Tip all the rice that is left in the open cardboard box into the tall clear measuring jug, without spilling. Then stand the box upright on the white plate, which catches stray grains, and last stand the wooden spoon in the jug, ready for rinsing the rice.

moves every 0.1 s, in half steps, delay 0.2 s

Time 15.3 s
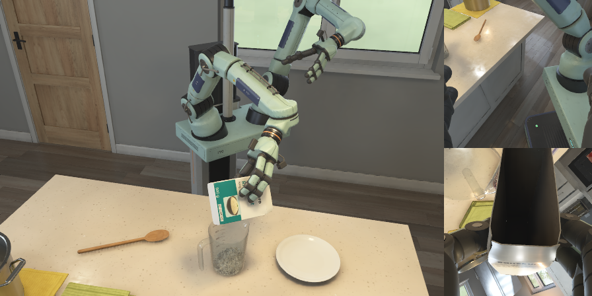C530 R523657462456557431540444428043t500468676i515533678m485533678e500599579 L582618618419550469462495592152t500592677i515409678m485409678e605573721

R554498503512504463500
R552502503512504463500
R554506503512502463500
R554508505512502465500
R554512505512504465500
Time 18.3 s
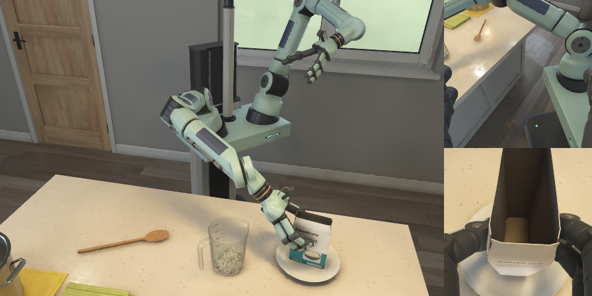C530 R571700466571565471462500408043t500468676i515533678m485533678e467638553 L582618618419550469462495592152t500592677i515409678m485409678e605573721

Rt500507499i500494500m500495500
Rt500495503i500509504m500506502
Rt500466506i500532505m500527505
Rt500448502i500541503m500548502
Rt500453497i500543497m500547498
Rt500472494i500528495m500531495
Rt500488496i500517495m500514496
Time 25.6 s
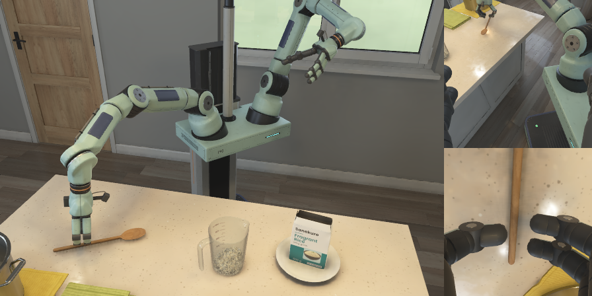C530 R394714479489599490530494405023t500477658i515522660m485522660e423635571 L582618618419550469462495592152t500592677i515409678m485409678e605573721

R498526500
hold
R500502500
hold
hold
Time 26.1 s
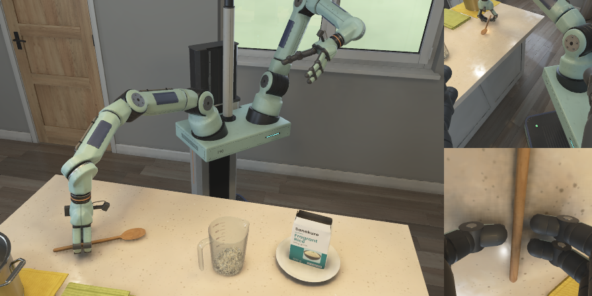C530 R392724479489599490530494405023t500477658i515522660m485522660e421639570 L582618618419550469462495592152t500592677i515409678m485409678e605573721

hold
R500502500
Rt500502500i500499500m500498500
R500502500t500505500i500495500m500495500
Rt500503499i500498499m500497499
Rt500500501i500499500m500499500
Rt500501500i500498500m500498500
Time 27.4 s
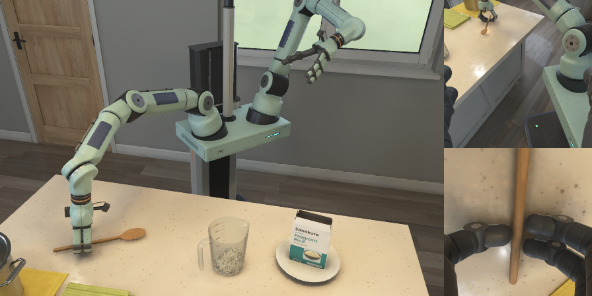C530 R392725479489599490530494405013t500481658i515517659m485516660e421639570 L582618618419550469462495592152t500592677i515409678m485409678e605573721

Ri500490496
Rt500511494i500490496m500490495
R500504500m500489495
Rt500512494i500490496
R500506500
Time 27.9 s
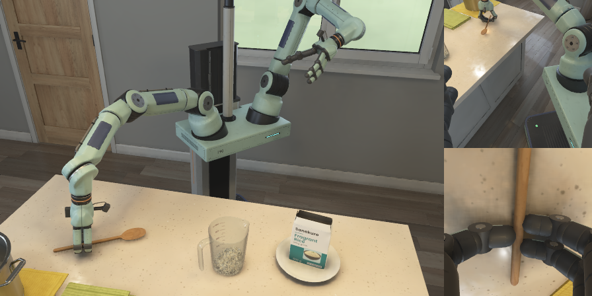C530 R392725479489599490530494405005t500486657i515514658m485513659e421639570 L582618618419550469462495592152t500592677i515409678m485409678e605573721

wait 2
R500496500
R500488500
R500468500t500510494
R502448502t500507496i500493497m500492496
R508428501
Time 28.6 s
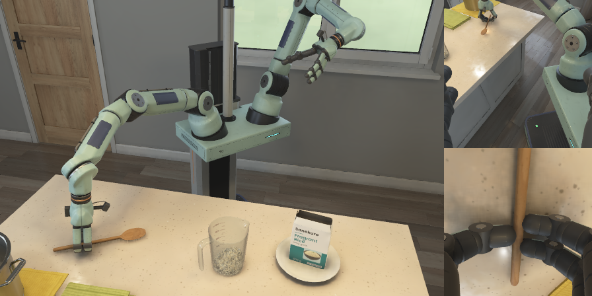C530 R392724479489599490530494405004t500486657i515513659m485513660e421639571 L582618618419550469462495592152t500592677i515409678m485409678e605573721

R516416499498498502500t500508495
R527406490494492506500t500509495i500492497m500491496
R539402484493488508500t500511494i500491496m500490495
R553406479491486511500t500512493i500490495m500489495
R561412476489486513500t500514492i500489494m500488494e527442516
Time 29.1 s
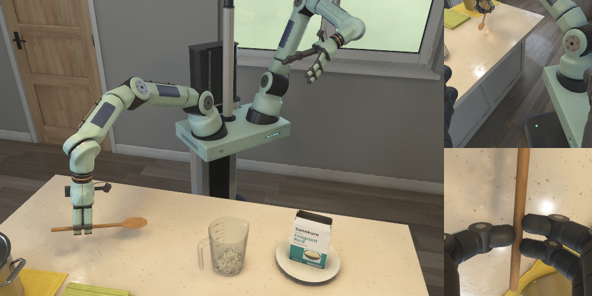C530 R395705478487598488533492406004t500486658i515513659m485513659e424628573 L582618618419550469462495592152t500592677i515409678m485409678e605573721

R567416476489486513500e527450516
R570418474489486511500t500511493i500491495m500490495
R572422471489486513500t500509494i500492496m500491495
R574424471489484513500
R576426473487484513500
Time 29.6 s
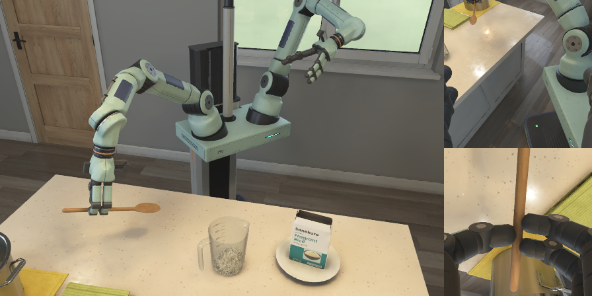C530 R413679471479594475547487413004t500486658i515513660m485513660e432613577 L582618618419550469462495592152t500592677i515409678m485409678e605573721

R576428473487484513500
R578430471487484515500
R582434469487482515500
R584438467485482515500
R586442469485482515500t500510493i500492495e532486498
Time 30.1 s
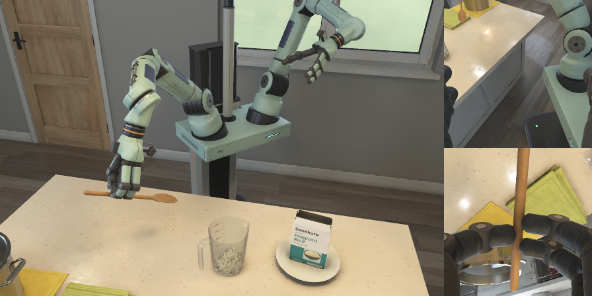C530 R434660463471587460561485423004t500486658i515513660m485513660e443604579 L582618618419550469462495592152t500592677i515409678m485409678e605573721

R588446468485480515500t500511493i500490495m500490495e532488496
R590450466485480517500t500513492i500489494m500489494e536492494
R594456464483480517500t500513491m500488493
R596462464483480517500i500489493
R596468462483480517500
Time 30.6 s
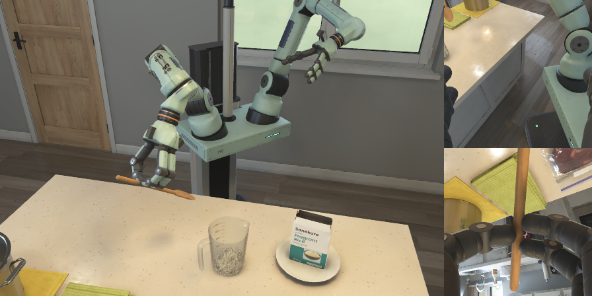C530 R457645454468576443576485437004t500486658i515513660m485513660e453600578 L582618618419550469462495592152t500592677i515409678m485409678e605573721

R598474462481478519500
R600482462481478519500t500512492i500490494m500489494
R600488462483478517500t500511493i500491495m500490495
R598496462483478517500t500512492i500490494m500489494e535518478
R592502464481478519500t500513491i500489493m500488493e531520480
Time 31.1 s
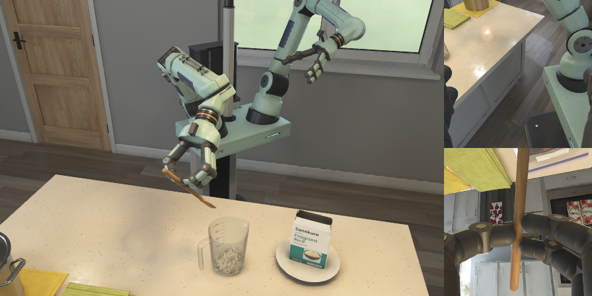C530 R481638444469562428588490453004t500486658i515513660m485513660e464601574 L582618618419550469462495592152t500592677i515409678m485409678e605573721

R572506473483480517500
R551508483487484513500
R527508490491488509500
R514508495494492504500t500510493i500491495m500491495
R504504498t500509494i500492495m500492496
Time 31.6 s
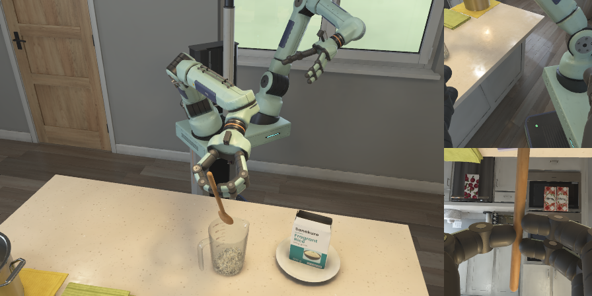C530 R503638436475546415596498471004t500486658i515513660m485513660e472605570 L582618618419550469462495592152t500592677i515409678m485409678e605573721

hold
R500500500500500500500
hold
R500502500
R502514504
R502530508
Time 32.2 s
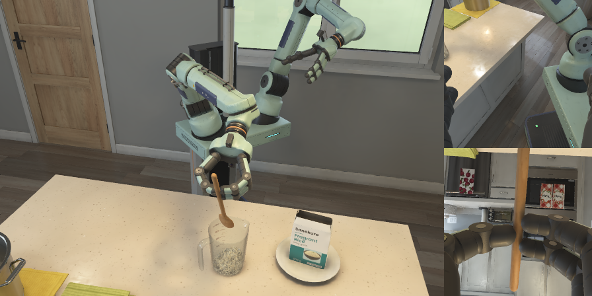C530 R505639435477543413597500474004t500486658i515513660m485513660e472605570 L582618618419550469462495592152t500592677i515409678m485409678e605573721

R503558512504500500500
R503582516508500498500
R505596518508502496500e489518487
R503596520508502496500
R505590520
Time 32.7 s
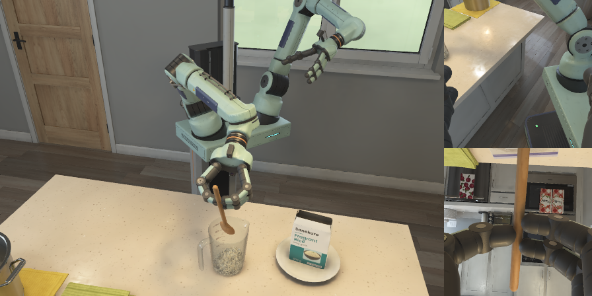C530 R505651437477546414597500474004t500486658i515513660m485513660e471606569 L582618618419550469462495592152t500592677i515409678m485409678e605573721

R505580518
R505566514
R501552510
R501536508
R500524506t500507496i500494497m500494497
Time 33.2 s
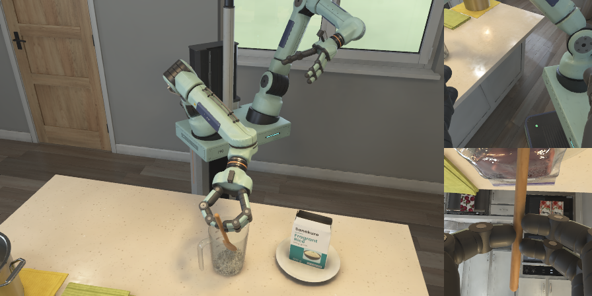C530 R507672442477549416596499473004t500486658i515513660m485513660e470610566 L582618618419550469462495592152t500592677i515409678m485409678e605573721

R502514504t500502499i500498499m500498499
R502510502t500499500i500501500m500501500
hold
Rt500499500i500501500m500501500
Rt500499500i500502500m500501500
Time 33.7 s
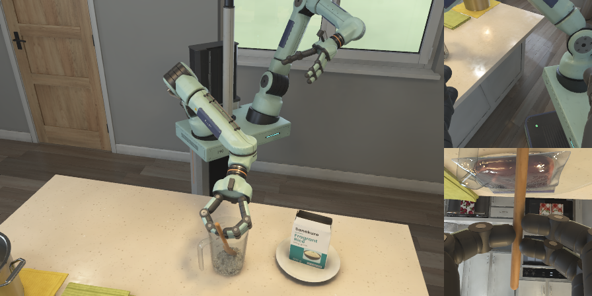C530 R507680443477549416596499473004t500486659i515513660m485513660e470612565 L582618618419550469462495592152t500592677i515409678m485409678e605573721

Rt500495500i500505500m500505500
Rt500492500i500508500m500508500
Rt500498500i500503500m500502500
R500494506t500499500i500502500m500501500
R503488514t500497500i500503500m500503500e490492507
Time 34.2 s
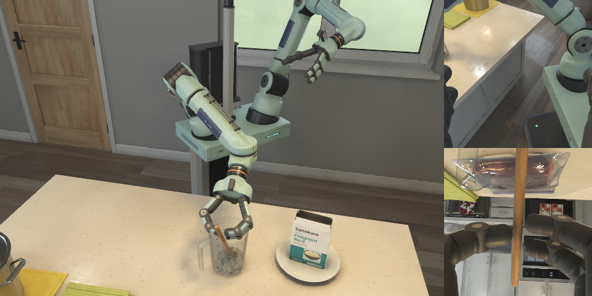C530 R507680443477549416596499473012t500482659i515516660m485516660e470612565 L582618618419550469462495592152t500592677i515409678m485409678e605573721

R508478532t500492500i500507500m500507500
R513468549t500490500i500510500m500510500
R518454565t500489501i500511501m500511500
R521448577t500489503i500511504m500512503
R521448579t500489508i500512509m500511507
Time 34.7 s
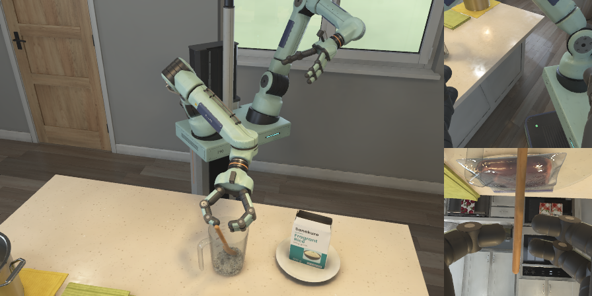C530 R508676450477549416596499473029t500473659i515525660m485525660e468607568 L582618618419550469462495592152t500592677i515409678m485409678e605573721

R521450577t500492508i500507507m500508507
R520456567i500504504m500505505
R516462557t500496503
R511474541t500499500i500501501
R506482526
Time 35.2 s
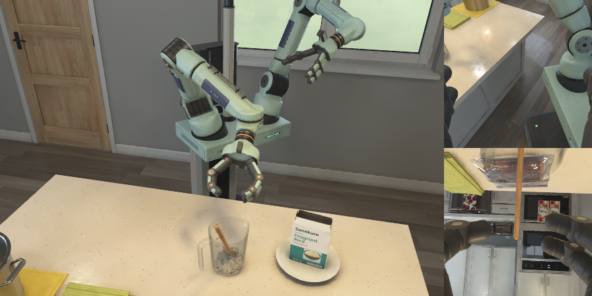C530 R514662469478549416596499473059t500458667i515540668m485540668e467593581 L582618618419550469462495592152t500592677i515409678m485409678e605573721

R505492512t500501499
hold
R500500500
hold
hold
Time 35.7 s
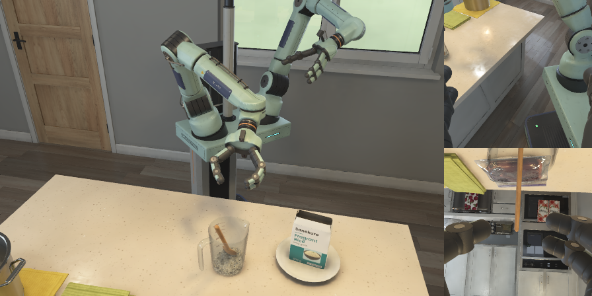C530 R516658476477549416596499473061t500458668i515541669m485541669e467590585 L582618618419550469462495592152t500592677i515409678m485409678e605573721

hold
hold
hold
hold
hold
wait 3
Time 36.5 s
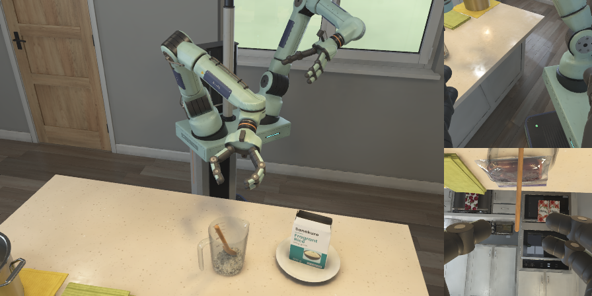C530 R515658476477549416596499473060t500458668i515541669m485541669e467590585 L582618618419550469462495592152t500592677i515409678m485409678e605573721

hold
hold
hold
hold
hold
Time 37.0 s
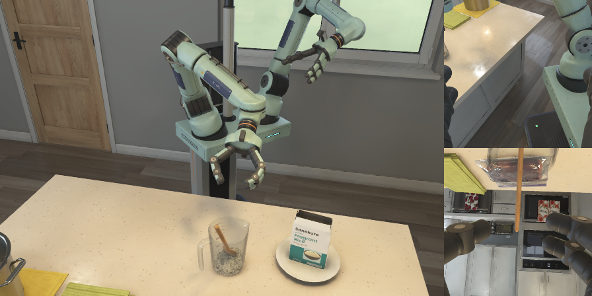C530 R515658476477549416596499473060t500458668i515541669m485541669e467590585 L582618618419550469462495592152t500592677i515409678m485409678e605573721

hold
hold
hold
hold
hold
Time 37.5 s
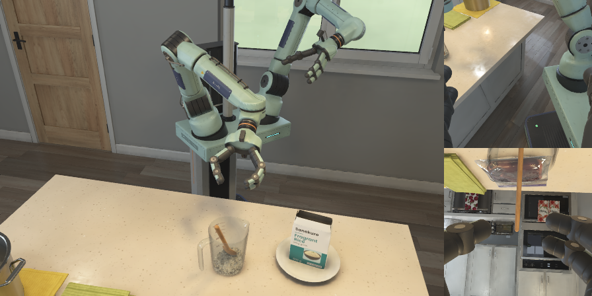C530 R515658476477549416596499473060t500458668i515541669m485541669e467590585 L582618618419550469462495592152t500592677i515409678m485409678e605573721

done
